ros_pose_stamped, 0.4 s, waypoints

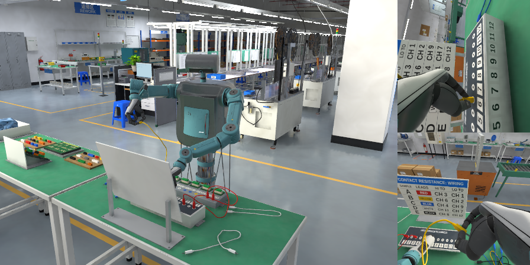R 629 8 408, -10 58 -81, 91 -26 -31, 0, tips 18 35 106, 19 56 108, 7 44 63. L 662 223 86, 39 43 -81, -81 58 -7, 0, tips 13 -39 123, 16 -58 126, 7 -45 62. Base. Camera 1744 1151 832, -79 -55 -28, -57 82 1
right_pose: {position: {x: 0.6290, y: 0.0080, z: 0.4076}, orientation: {x: -0.784, y: -0.536, z: -0.128, w: 0.284}}
right_gripper: {position: 0.0000}
right_thumb: {thumb_x: 0.0183, thumb_y: 0.0351, thumb_z: 0.1063}
right_index: {index_x: 0.0189, index_y: 0.0558, index_z: 0.1077}
right_middle: {middle_x: 0.0066, middle_y: 0.0445, middle_z: 0.0629}
left_pose: {position: {x: 0.6615, y: 0.2227, z: 0.0856}, orientation: {x: -0.444, y: 0.843, z: 0.107, w: 0.285}}
left_gripper: {position: 0.0000}
left_thumb: {thumb_x: 0.0126, thumb_y: -0.0385, thumb_z: 0.1227}
left_index: {index_x: 0.0157, index_y: -0.0580, index_z: 0.1256}
left_middle: {middle_x: 0.0068, middle_y: -0.0451, middle_z: 0.0624}
base: {forward: 0.0000, left: 0.0000, turn_left: 0.000}

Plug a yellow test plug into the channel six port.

right_pose: {position: {x: 0.6300, y: 0.0090, z: 0.4078}, orientation: {x: -0.785, y: -0.536, z: -0.129, w: 0.283}}
right_thumb: {thumb_x: 0.0183, thumb_y: 0.0502, thumb_z: 0.0983}
right_index: {index_x: 0.0228, index_y: 0.0379, index_z: 0.0927}
right_middle: {middle_x: 0.0066, middle_y: 0.0446, middle_z: 0.0629}
left_pose: {position: {x: 0.6621, y: 0.2242, z: 0.0848}, orientation: {x: -0.440, y: 0.847, z: 0.111, w: 0.278}}
left_gripper: {position: 0.0002}
left_thumb: {thumb_x: 0.0195, thumb_y: -0.0684, thumb_z: 0.1082}
left_index: {index_x: 0.0230, index_y: -0.0241, index_z: 0.1072}
left_middle: {middle_x: 0.0068, middle_y: -0.0451, middle_z: 0.0623}
base: {forward: 0.0001, left: -0.0003, turn_left: 0.000}
